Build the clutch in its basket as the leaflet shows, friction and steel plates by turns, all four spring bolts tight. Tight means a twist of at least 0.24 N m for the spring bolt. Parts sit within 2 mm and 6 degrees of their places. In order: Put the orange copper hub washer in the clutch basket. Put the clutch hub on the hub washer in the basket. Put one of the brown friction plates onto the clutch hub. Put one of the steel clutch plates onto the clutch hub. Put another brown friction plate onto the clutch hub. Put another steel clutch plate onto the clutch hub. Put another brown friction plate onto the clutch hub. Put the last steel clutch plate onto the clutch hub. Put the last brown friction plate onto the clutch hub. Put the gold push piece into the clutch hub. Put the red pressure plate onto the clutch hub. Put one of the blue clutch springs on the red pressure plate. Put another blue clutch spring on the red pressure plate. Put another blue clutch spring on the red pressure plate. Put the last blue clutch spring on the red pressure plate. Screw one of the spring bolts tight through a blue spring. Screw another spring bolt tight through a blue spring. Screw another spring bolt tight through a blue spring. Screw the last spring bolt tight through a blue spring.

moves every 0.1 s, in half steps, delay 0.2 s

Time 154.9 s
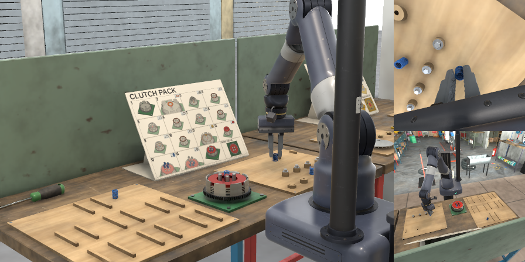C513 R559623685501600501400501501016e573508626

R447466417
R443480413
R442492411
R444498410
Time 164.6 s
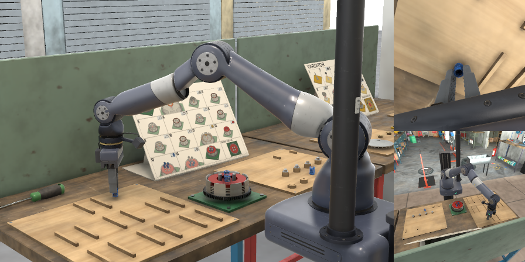C513 R437631629500600501499501400016e509538601

R563424502
R584442502
R597462501
R603478501
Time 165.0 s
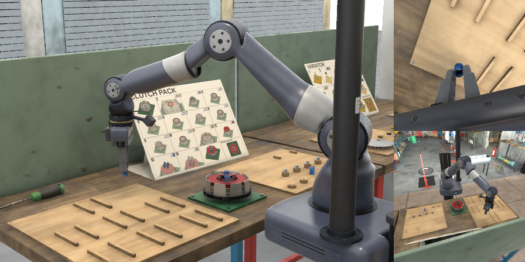C513 R450614629499600501499501400016e521521599

R608490502
R608494502
R608496502
R606498502
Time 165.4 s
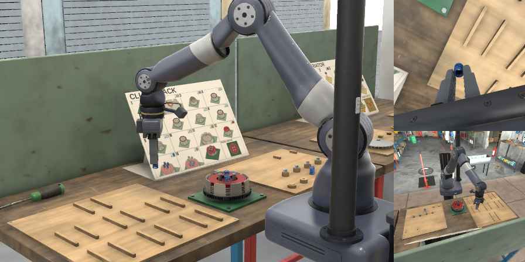C513 R469612630499600501499501400016e532510597

R606500502
R606500502
R603502501
R597506501
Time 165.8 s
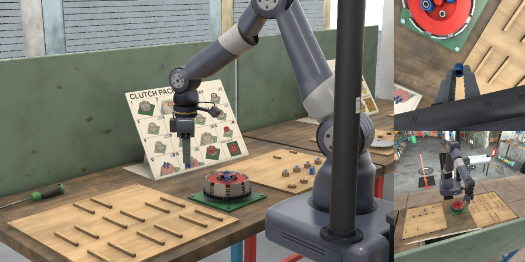C513 R492612630499600501499501400016e546501595

R575510501
R549514500
R524510501
hold
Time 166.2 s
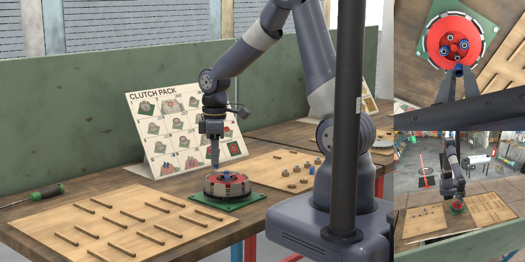C513 R510614630499600501499501400016e557495593

hold
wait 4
R500500500
hold
hold
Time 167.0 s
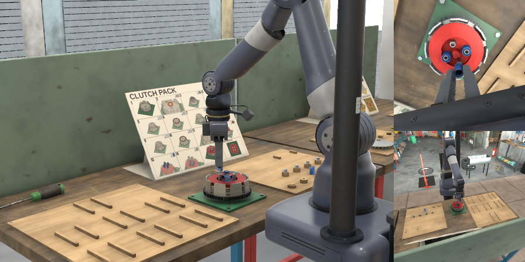C513 R512615630500600501499501400016e558495593

hold
R502504499
R504510499
R504514499
R502516499
R502522499
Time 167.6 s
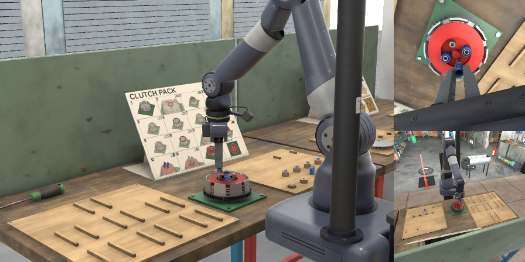C513 R512616630500600501499501400016e557496593

R502526499
R502522499
R502514499
hold
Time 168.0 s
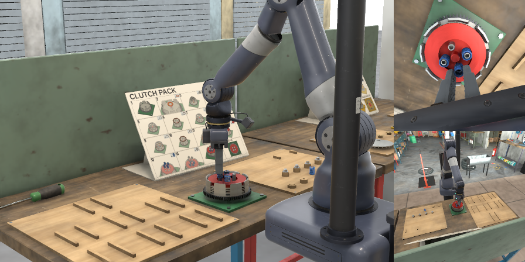C513 R512621630500600501499501400016e555497596

hold
hold
R500498500500500500510
R500498500500500500507
R503500501
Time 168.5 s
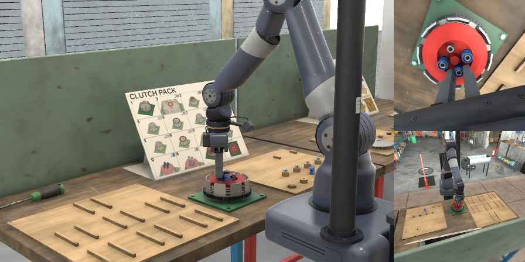C513 R512623630500600501499501400016e554498596

hold
hold
hold
R508484503
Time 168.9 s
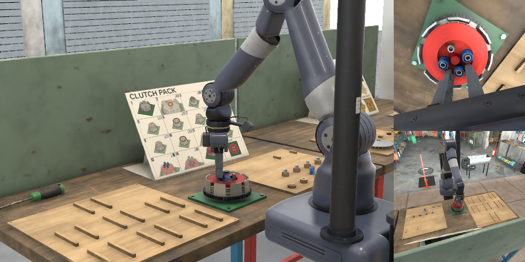C513 R512623630500600501499501400023e553498597

R519470510500500500506
R542470525
R564480540
R579490551
R587494554
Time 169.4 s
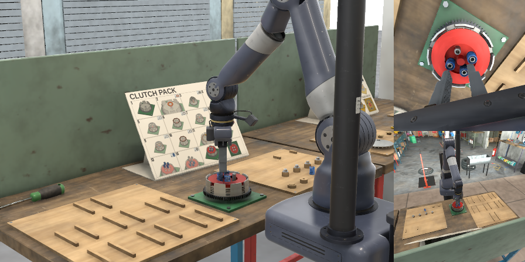C513 R516618633500600501499501400029e558496595

R587496554
R590498556
R590500556
R587500554
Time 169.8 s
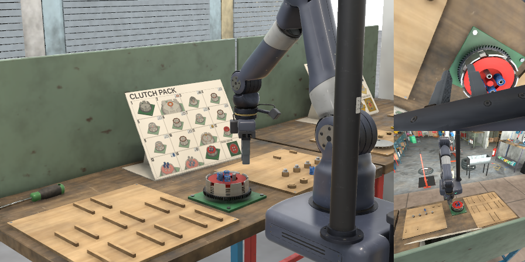C513 R537616645500600500499500400029e568494599

R587500554
R588500556
R589500558
R591502557
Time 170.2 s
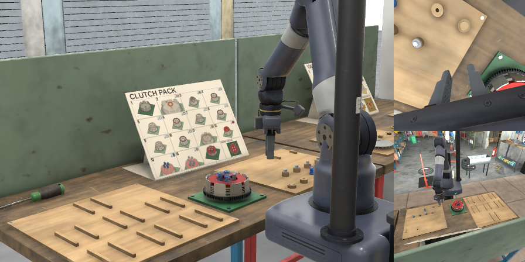C513 R553616656500600500499500400029e573495603

R590506556
R585514555
R580526553
R571538546
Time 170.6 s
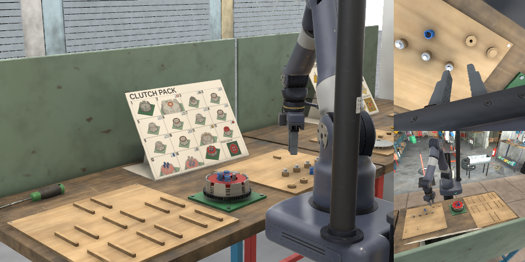C513 R573617667500600500499500400029e580497610

R547542529
R525540514
R507522506
R501506502
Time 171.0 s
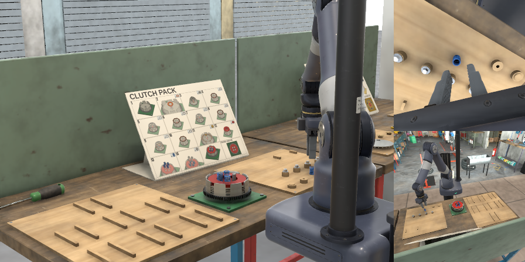C513 R587624677500600500499500400029e586503620

R499500498
hold
hold
hold
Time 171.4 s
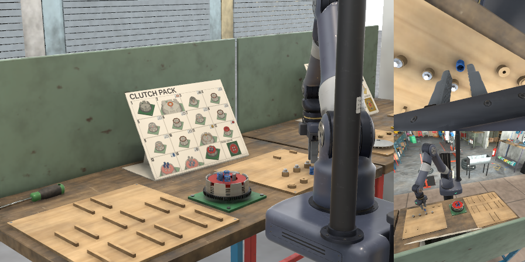C513 R588627677500600500499500400029e587504622

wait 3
R501512497
R504524499
R504530499
R502526499
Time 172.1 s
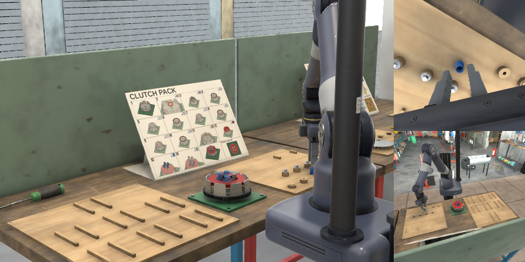C513 R588630677500600500499500400029e587505624

R501516497
R500504500
hold
R500500500500500500494
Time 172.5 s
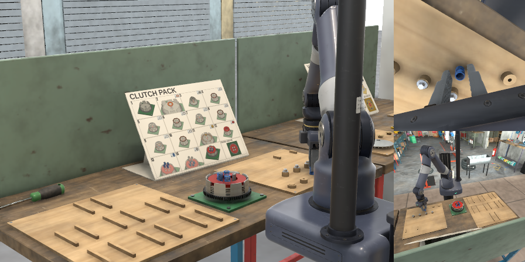C513 R589634677500600500499500400029e587507626

hold
hold
R501498497500500500494
hold
R499498498500500500494
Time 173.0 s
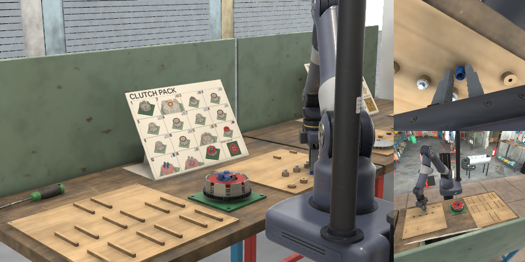C513 R589634677500600500499500400023e587507627

R500500500
R500500500500500500494
hold
hold
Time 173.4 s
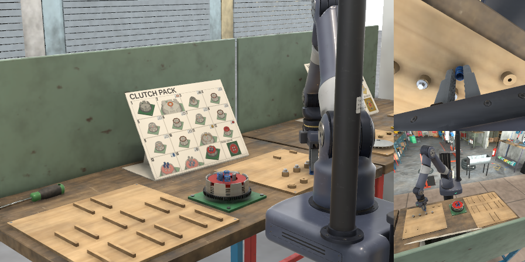C513 R589634677500600500499500400016e587507627

R499478498
R496454495
R482430486
R463420471
R442430456
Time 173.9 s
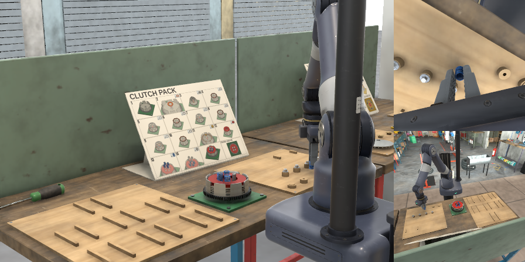C513 R588627676500600500499500400016e587505623

R428450446
R419470439
R416486436
R415494434
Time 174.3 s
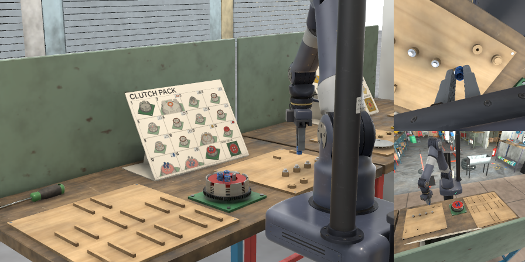C513 R574614667501600501499501400016e582496608

R415498434
R412500433
R412500433
R413502435
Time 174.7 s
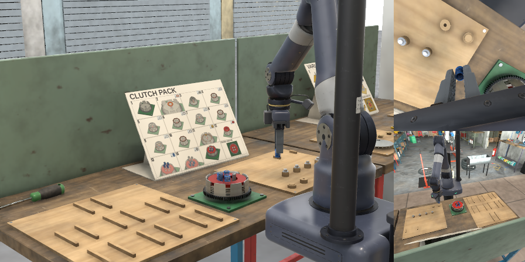C513 R553613651501600501499501400016e575493597

R413502435
R414504437
R420504441
R435508452
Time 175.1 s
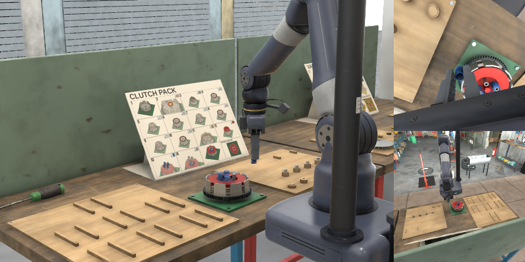C513 R534613637501600501499501400016e569492592

R456510468
R479508484
hold
hold
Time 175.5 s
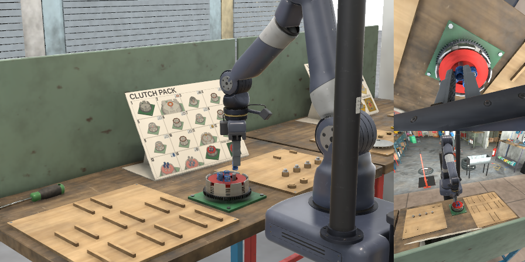C513 R524615630500600501499501400016e565493591

hold
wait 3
R501500502
hold
hold
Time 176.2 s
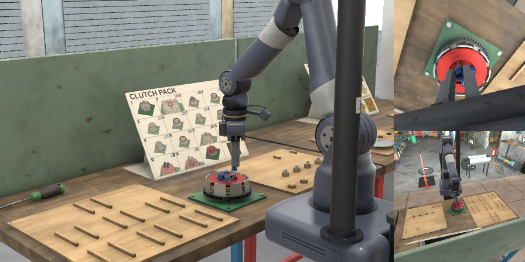C513 R523615630500600500499500400016e564493591

hold
R503502501
R504508500
R504512499
R502516499
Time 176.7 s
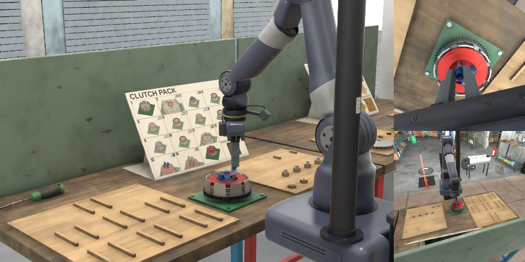C513 R523615630500600500499500400016e564493591

R500522500
R500526500
R500522500
R502514499
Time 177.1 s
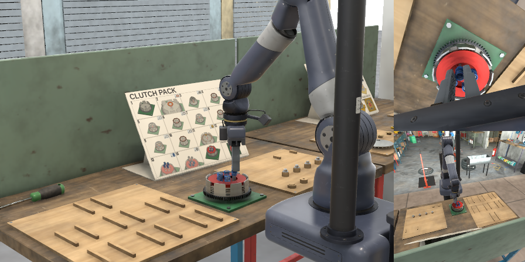C513 R524619630500600500499500400016e562494593

hold
hold
hold
R503500501500500500510
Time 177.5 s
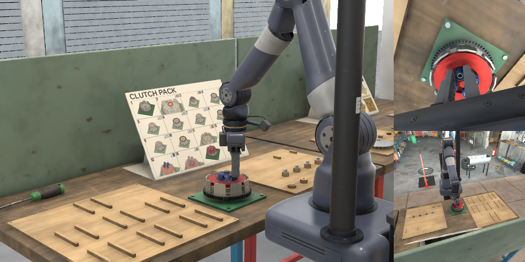C513 R524622630500600500499500400016e560495595

R503500501500500500507
hold
hold
hold
hold
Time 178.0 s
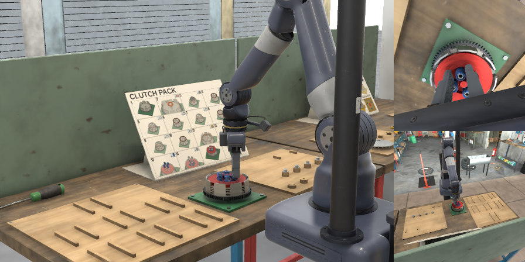C513 R524622630500600500499500400023e560495595

R505484502501496502500
R510472509501490502496
R524474523500480500500
R536484538500470500500
R543490546500466500500
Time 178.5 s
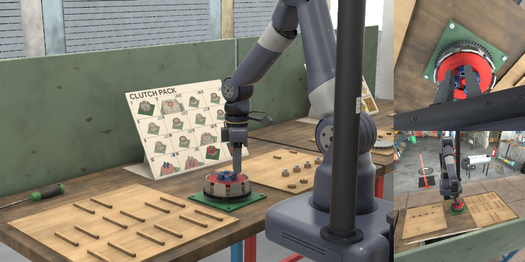C513 R525619631499600501505501400019e562494594

R545494545500464500500
R545496545500464500500
R546496547502464499500
R546498547501464497500
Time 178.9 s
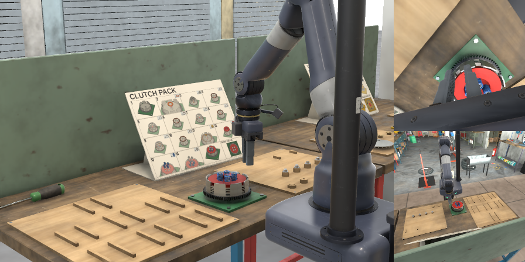C513 R534617641499600500530500405019e567494596

R546498547499464498500
R546500547500464500500
R546500547502464499500
R543502546502464499500
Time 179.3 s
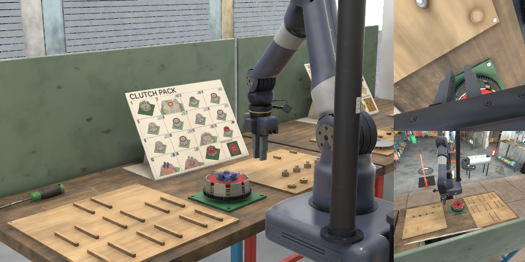C513 R546616652500600500557500418019e571495602

R543502546500464500500
R546504547500464500500
R545508545502464499500
R544514543502464499500
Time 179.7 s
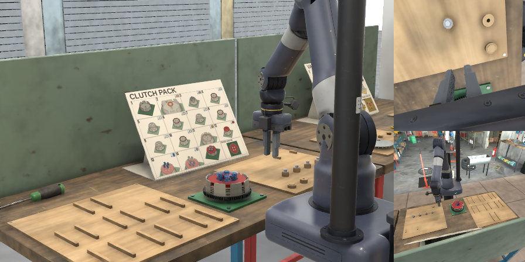C513 R555617662500600500577500437019e573497607

R542520542502466499500
R536532538500466500500
R529538530500466500500
R518536519502474499500
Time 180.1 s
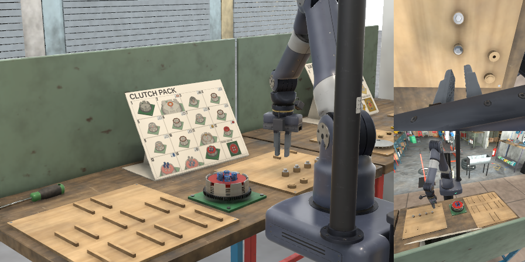C513 R563621670500600500590500456019e575499613

R509526507502484499500
R503514501502492499500
hold
hold
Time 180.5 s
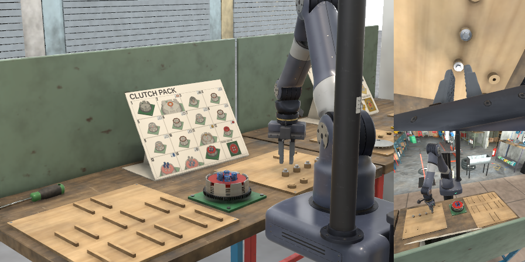C513 R567628674500600500596500472019e576504621

R501500497500500500500
R501502497
R499510498
R497520499
R497524499
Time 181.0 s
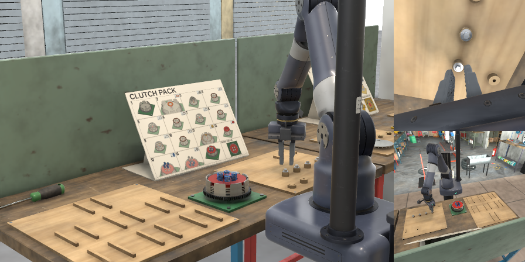C513 R567628674500600501596500473019e576504621

R500520500
R500512500
hold
hold
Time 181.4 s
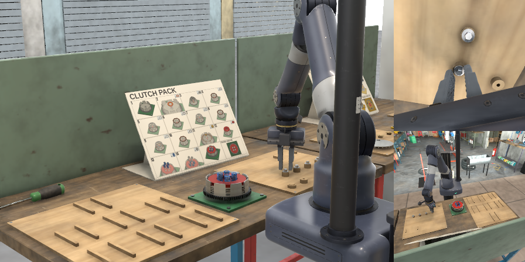C513 R566633674500600501596500473019e575506625

R502498499500500500481
hold
hold
hold
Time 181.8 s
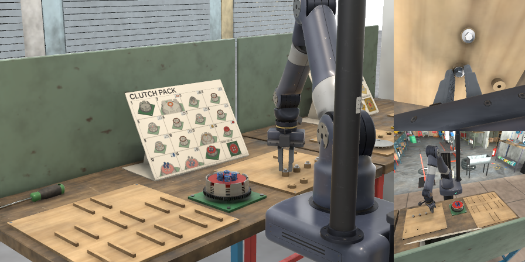C513 R566633674500600501596500473014e575506625

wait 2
R499480498
R499458498500498500500
R496442495500492500500
R489436489500484500500
